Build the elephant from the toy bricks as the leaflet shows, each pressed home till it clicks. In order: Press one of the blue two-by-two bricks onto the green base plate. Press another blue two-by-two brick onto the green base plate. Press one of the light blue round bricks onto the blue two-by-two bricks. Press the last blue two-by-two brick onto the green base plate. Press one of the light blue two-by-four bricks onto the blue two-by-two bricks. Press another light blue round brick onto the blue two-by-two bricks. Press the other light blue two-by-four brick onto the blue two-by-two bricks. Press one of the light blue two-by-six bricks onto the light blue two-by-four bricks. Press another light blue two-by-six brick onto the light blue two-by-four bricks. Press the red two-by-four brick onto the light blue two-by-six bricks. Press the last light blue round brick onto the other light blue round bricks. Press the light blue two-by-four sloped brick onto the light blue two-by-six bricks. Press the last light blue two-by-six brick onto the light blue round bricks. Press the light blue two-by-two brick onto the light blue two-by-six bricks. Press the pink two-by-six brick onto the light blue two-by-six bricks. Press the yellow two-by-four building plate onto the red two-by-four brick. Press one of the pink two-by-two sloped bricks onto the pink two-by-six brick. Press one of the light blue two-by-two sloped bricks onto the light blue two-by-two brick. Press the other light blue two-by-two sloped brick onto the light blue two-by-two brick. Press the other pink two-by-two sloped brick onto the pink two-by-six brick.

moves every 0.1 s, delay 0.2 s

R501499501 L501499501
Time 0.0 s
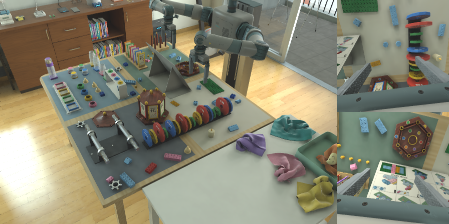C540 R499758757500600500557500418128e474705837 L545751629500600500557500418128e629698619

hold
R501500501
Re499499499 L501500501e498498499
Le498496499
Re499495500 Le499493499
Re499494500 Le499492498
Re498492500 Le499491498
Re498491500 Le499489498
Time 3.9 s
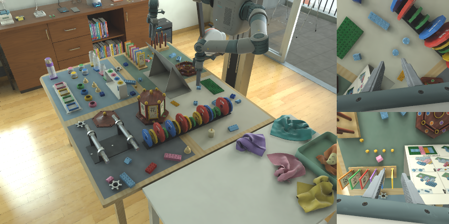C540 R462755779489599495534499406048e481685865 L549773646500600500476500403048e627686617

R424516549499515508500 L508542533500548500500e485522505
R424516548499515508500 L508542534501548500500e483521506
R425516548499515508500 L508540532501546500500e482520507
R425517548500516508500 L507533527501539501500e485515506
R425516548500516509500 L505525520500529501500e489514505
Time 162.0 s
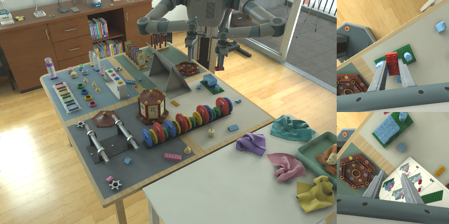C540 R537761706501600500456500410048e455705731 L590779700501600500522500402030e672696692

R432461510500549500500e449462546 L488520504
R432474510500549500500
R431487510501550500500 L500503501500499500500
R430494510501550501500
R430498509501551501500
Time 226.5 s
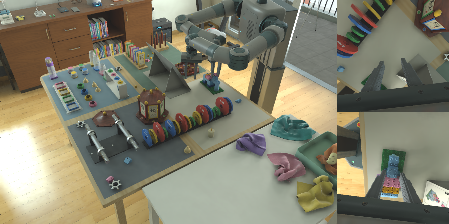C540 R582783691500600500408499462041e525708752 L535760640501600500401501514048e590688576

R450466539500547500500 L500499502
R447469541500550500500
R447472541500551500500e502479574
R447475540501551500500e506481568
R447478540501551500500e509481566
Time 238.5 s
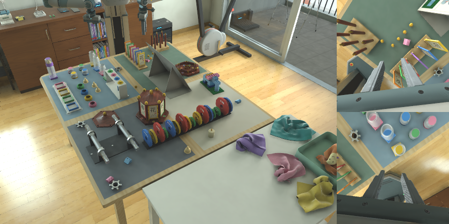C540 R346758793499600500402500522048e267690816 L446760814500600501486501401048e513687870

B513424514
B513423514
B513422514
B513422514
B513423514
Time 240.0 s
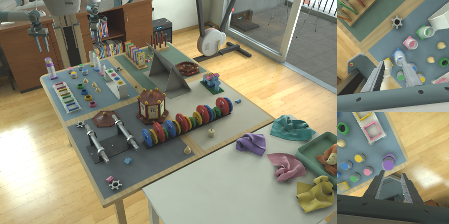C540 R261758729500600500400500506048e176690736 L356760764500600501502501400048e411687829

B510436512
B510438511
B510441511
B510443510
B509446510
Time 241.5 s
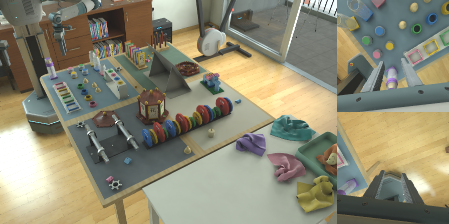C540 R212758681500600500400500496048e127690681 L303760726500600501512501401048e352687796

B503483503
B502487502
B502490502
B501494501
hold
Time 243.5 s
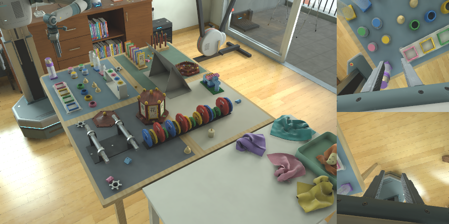C540 R213758666500600499401500484048e129690655 L298760721499600501523501403048e337687796

B515454547
B517450550
B518446553
B519443557
B520440560
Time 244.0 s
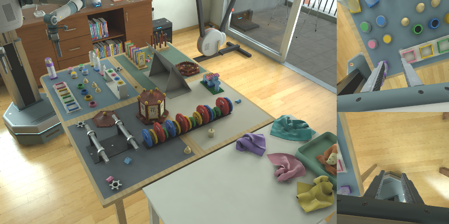C540 R223758653500600499405499469048e140690632 L298760721499600500538501408048e327688800

B521438563
B522436565
B523434567
B524431569
B524430571
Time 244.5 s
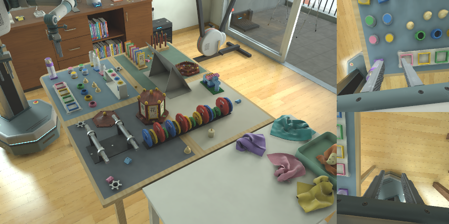C540 R243758636500600499416500446048e170690592 L299760720499600500560501420048e305688805

B525429572
B525428573
B525427573
B525427573
B525428573
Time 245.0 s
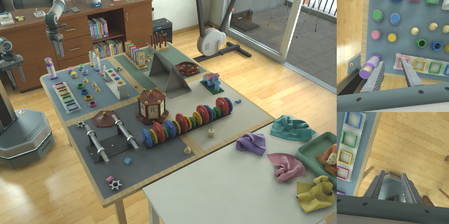C540 R265758624500600499431500428048e201690567 L299760720499600500578501437048e288688804

B525428573
B525429572
B525430571
B524432569
B523434567
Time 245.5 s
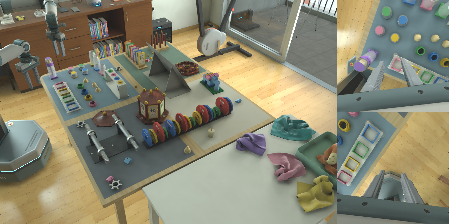C540 R295758618500600500455500411048e255690544 L300760719499600500593501462048e263688795

B522436565
B521438562
B520441560
B519444557
B517447553
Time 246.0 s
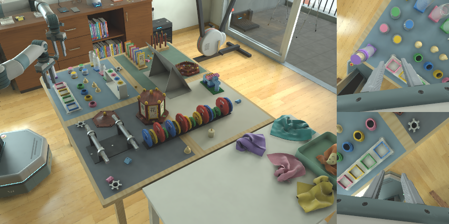C540 R318758619500600500475500403048e290690538 L301760719499600500598501483048e250688787

B516450549
B514454546
B513458542
B512463538
B511467533
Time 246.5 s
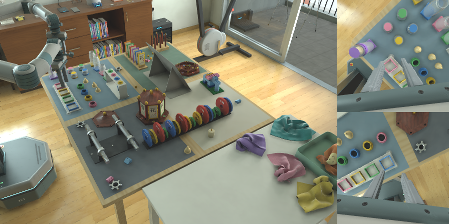C540 R338758625500600500495500400048e331690540 L302760719499600500600501503048e237687774

B509471529
B507476524
B505481519
B504486514
B503491509
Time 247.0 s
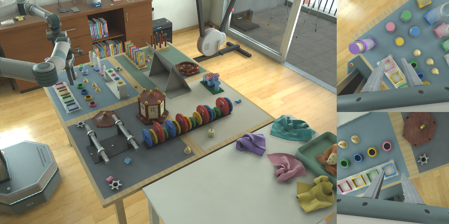C540 R348758629500600500505500400048e350690544 L303760720499600500599501513048e232687767

B501496504
B502498498
B508496491
B515491482
B521487473
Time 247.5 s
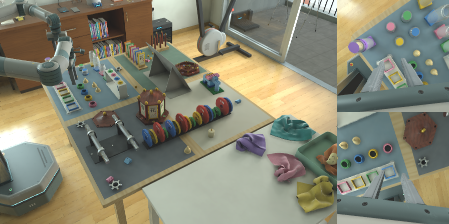C540 R350758629501600500505499400048e353690544 L304759719500600499599500513048e234687766

B527484466
B534480459
B539477453
B542474447
B545472442
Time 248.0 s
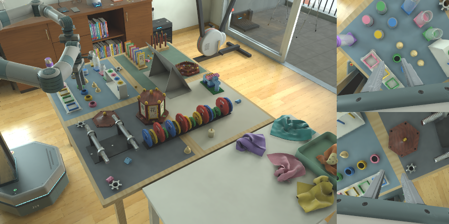C540 R367758612501600499494499400048e359690530 L332760707499600499600501502048e262688762

B548470438
B551468435
B552467434
B553467433
B552467433
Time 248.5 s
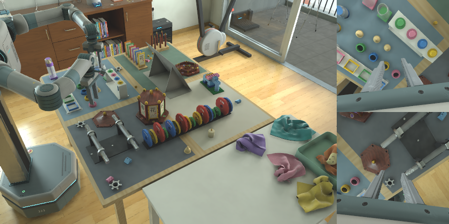C540 R393758574500600499472499404048e367690497 L379760675499600500598501480048e321687745

B551468435
B549469438
B546471441
B543473445
B539476451
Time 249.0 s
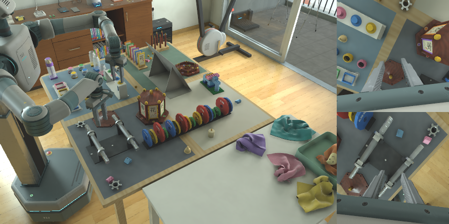C540 R411758528500600499450500413048e367690459 L421760629499600500590501457048e382687711

B534480457
B528483464
B522487471
B516491479
B510495487
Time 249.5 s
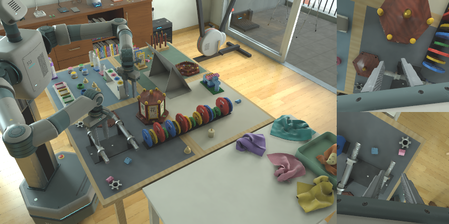C540 R416759493500600500436500423048e360690429 L444760590499600501582501442048e424687673

hold
hold
hold
hold
hold
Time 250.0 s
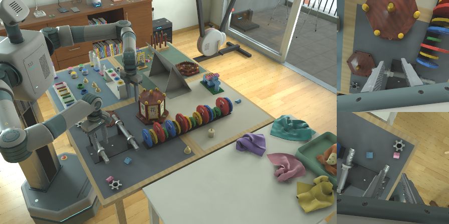C540 R416758489500600499434500425048e359690426 L446760586499600500580501441048e428687669

R501508497
R503517494
R505534488500501500500
R508550482
R510565479500502500500
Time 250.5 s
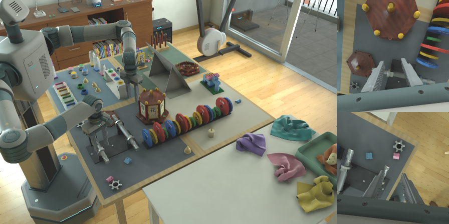C540 R417762488500600499434500425048e359691426 L446760586499600500580501441048e428687669

R510573479
R507575484e499533505
R503571490e501531507 L499499501
R501556496500500499500e502525507
R500540500
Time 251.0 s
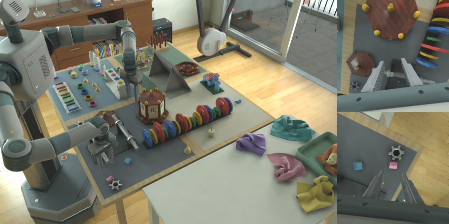C540 R421792480499600500433499426048e357705427 L446760585499600500580501441048e428687669

R499522501
hold
hold
hold
hold
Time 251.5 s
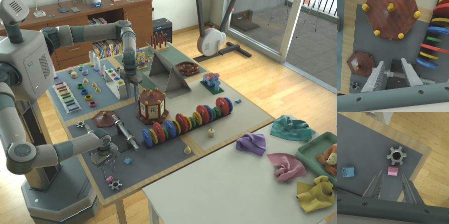C540 R421802479499600500433500426048e357710428 L446760586499600500580501441048e428687669

R499511501500498499500
R499523501500496499500
R499530501
R499527501
R499517501
R499507501500499500460
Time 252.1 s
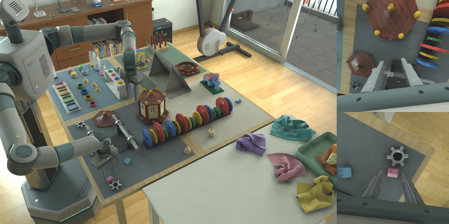C540 R421809480500600500435500424048e357714430 L446760586499600500580501441048e428687669

R499501500500500500460
R499499500500500500460
hold
hold
R500498500
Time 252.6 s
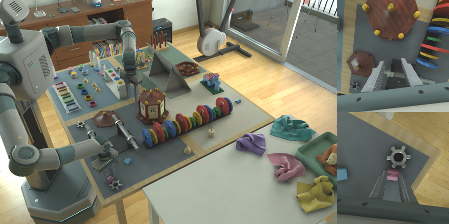C540 R421813480500600500436500423031e357716430 L446760586499600500580501441048e428687669

R500496500
R499489501
R499480501
R499463501
R499447501e499475492
R496435501e498467490
R489433500
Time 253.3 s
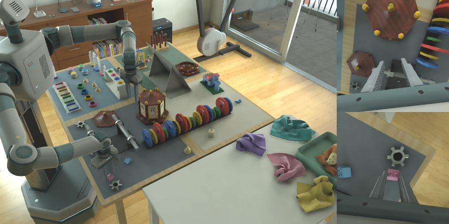C540 R421805480500600500436500424031e357713429 L446760586499600500580501441048e428687669

R471446499
R453464497
R439485496
R435498495
R446506497
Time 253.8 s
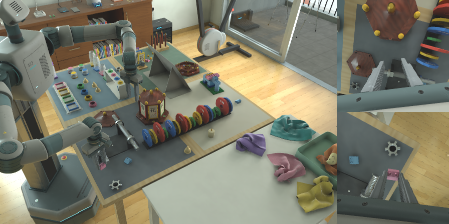C540 R412784479501600500436500423031e351701423 L446760586499600500580501441048e428687669

R461507498
R478505500
hold
hold
hold
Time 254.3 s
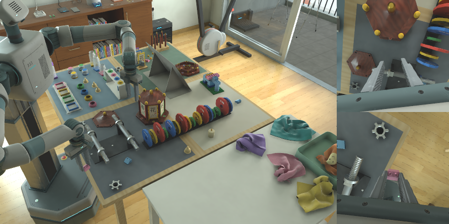C540 R394785477500600500436500423031e337701417 L446759586499600500580501441048e428687669

hold
hold
L499501492
L498504480499500499500
L497510460
L495517443
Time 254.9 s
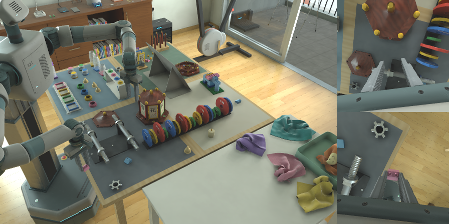C540 R393785478500600500436500423031e336702417 L446760584499600500580501441048e428688668

L494524429
L494529422500501500500e510518422
L493530419
L493530418
R499499501 L493529418
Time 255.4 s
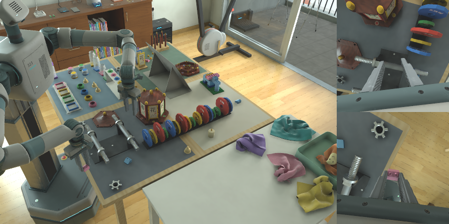C540 R394785477500600500436500423031e336702417 L444768559499600500580501440048e433693647

L493529418
L494531420499501499500e482521417
L494536426e477523420
L495547441e475528433
Re502498500 L496555458e475533448
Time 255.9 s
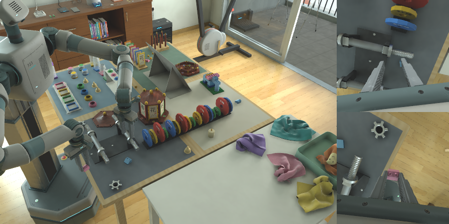C540 R394786477500600500436500423031e336701417 L442781526499600500580501440048e430701613

L498552477499500498500
L500540489
L500523496
L500510499
hold
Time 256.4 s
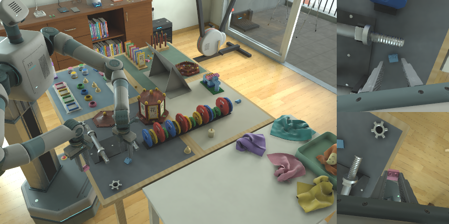C540 R394786477500600500436500423031e337701417 L441801511500600500579501439048e421714592

hold
hold
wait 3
L499498503
L500498504
hold
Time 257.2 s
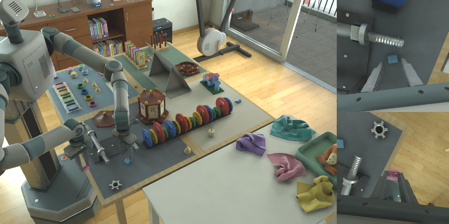C540 R394786477500600500436500423031e337701417 L441802511500600500579500439048e421714592

L500499502
L499499501
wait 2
L498512500
L498524500
L497531500
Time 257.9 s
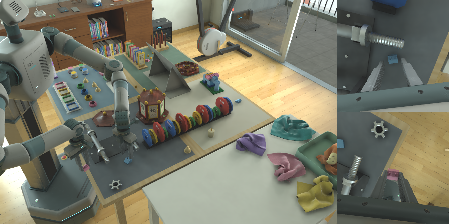C540 R394786477500600500436500423031e337701417 L441802511500600500579500439048e421714592

L498528500
L499517500500500500500
L499508501500499500460
L499501501500500500460
L499499502500500500463
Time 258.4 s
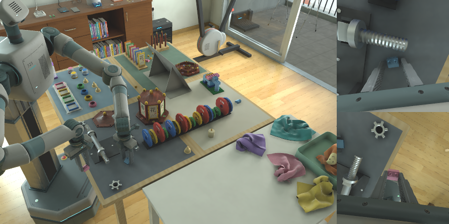C540 R394786477500600500436500423031e337701417 L441812511500600500579500439048e418720590

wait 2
L499498501
L499496501
L499488502
L496478504500498500500
L486466513500489500500e515481519
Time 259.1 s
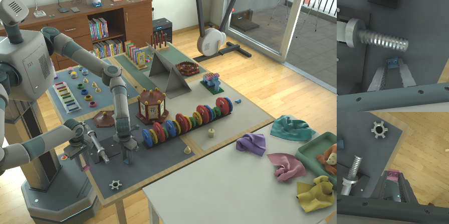C540 R394786477500600500436500423031e337701417 L441812511500600500580500439030e418720590

L474458523500477500500e520480533
L463456535500465500500e521487546
L457458543500457501500e519492550
L458460548500451501500
L461462549500449502500
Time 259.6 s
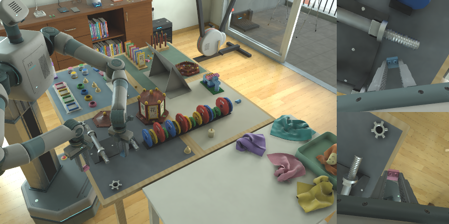C540 R394786477500600500436500423031e337701417 L434800516501600500590499457030e424714600

L467463550501447502500
L472465550501447502500
L479466550501447501500
L486468549501447501500e505494543
L493469549501447501500
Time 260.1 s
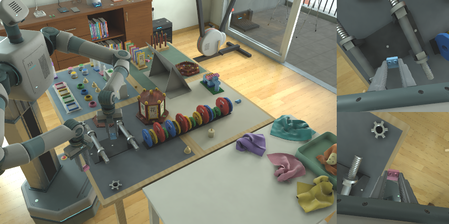C540 R394786477500600500436500423031e336701417 L419783537500600499595500532030e430712624

L500470548501447501500
L506472547500447501500
L513473547500447500500
L520474546500447500500
L526475546501447500500
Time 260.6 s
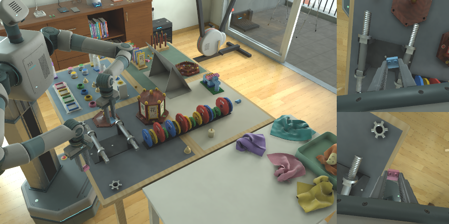C540 R394786477500600500436500423031e336701417 L417772555500600499554501584030e431710639

L533476545501447501500e495488544
L539478544500448501500e494486542
L546480543500449500500
L550482542500450500500
L544487535500458499500
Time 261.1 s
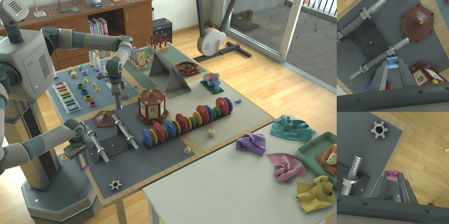C540 R394785477500600500436500423031e336701417 L428762573500600500482500598030e429706657

L535491526500469499500
L521495515501482499500
hold
L503499503
hold
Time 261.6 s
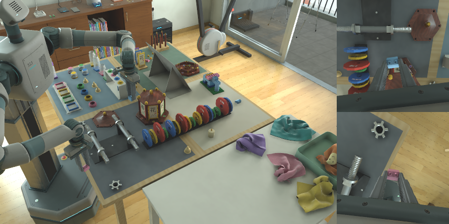C540 R394785477500600500436500423031e336701416 L445758586500600500433500575030e427702668

hold
hold
L499499501499500500500
R501497503500501500500
R506494507
R514487515499502500500
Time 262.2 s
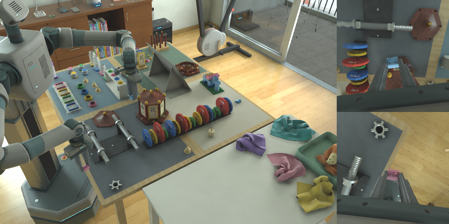C540 R394785477500600500436500423031e336701417 L446757586500600500431500573030e427702668

R525478526499502500500
R535469536499503500500
R542462544500504500500
R546459547500504500500e561486532
R547458549500505500500
